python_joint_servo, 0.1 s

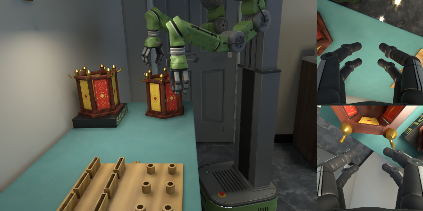R joints -20 -14 78 54 97 162 101, 485 -92 261, 6 -16 -99, 93 37 0, 50, tips 18 -33 146, 18 33 147, -18 33 147, -18 -33 147. L joints 19 -25 76 61 123 144 15, 439 322 193, 0 -1 -100, -2 100 -1, 32, tips 18 24 146, 18 -24 146, -18 -25 147, -18 24 147. Torso joints 823. Base. Camera 681 1294 455, -14 -94 -31, -98 17 -6
right.servo_j([-0.356, -0.238, 1.357, 0.945, 1.689, 2.823, 1.766])
right.gripper.move(0.050)
right.move_thumb(0.018, -0.033, 0.146)
right.move_index(0.018, 0.033, 0.147)
right.move_middle(-0.018, 0.033, 0.147)
right.move_ring(-0.018, -0.033, 0.147)
left.servo_j([0.337, -0.445, 1.318, 1.064, 2.148, 2.519, 0.260])
left.gripper.move(0.032)
left.move_thumb(0.018, 0.024, 0.146)
left.move_index(0.018, -0.024, 0.146)
left.move_middle(-0.018, -0.025, 0.147)
left.move_ring(-0.018, 0.024, 0.147)
torso.move(0.823)
base.move(0.000, 0.000, 0.000)

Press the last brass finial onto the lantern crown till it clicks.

right.servo_j([-0.237, -0.249, 1.184, 1.101, 1.738, 2.760, 1.853])
right.move_ring(-0.018, -0.032, 0.147)
left.servo_j([0.337, -0.444, 1.318, 1.063, 2.147, 2.519, 0.260])
left.move_index(0.018, -0.024, 0.147)
